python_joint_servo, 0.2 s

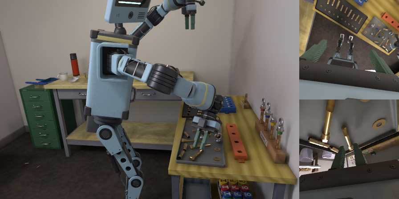R joints 95 63 -113 93 79 -96 -9, 346 -500 48, -43 -39 -81, 67 -75 0, 23. L joints 143 4 -93 55 124 -111 56, 453 27 536, 1 0 -100, 0 -100 0, 110. Torso joints 498. Base. Camera 71 -1334 558, 8 95 -31, 99 -10 -6
right.servo_j([1.664, 1.107, -1.964, 1.631, 1.376, -1.683, -0.149])
right.gripper.move(0.023)
left.servo_j([2.493, 0.071, -1.631, 0.962, 2.167, -1.945, 0.985])
left.gripper.move(0.110)
torso.move(0.498)
base.move(0.000, 0.000, 0.000)

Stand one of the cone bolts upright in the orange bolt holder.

right.servo_j([1.621, 1.089, -1.964, 1.598, 1.368, -1.637, -0.143])
